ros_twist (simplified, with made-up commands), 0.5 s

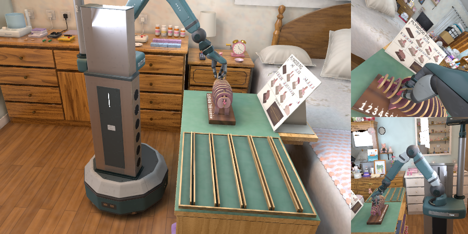R 51 -545 167, -2 -2 -100, -1 -100 2, 1, tips 16 37 125, 23 52 126, 5 55 125. Base. Camera -1399 -674 706, 85 21 -49, 26 -97 3

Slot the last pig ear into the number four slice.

twist: {linear: {x: 0.001, y: 0.004, z: 0.026}, angular: {x: 0.00, y: 0.00, z: 0.00}}
gripper: {position: 0.014}
thumb: {thumb_x: -0.010, thumb_y: -0.052, thumb_z: 0.013}
index: {index_x: 0.004, index_y: 0.049, index_z: 0.010}
middle: {middle_x: 0.000, middle_y: 0.026, middle_z: 0.005}
cmd_vel: {linear: {x: 0.000, y: 0.000}, angular: {z: 0.000}}
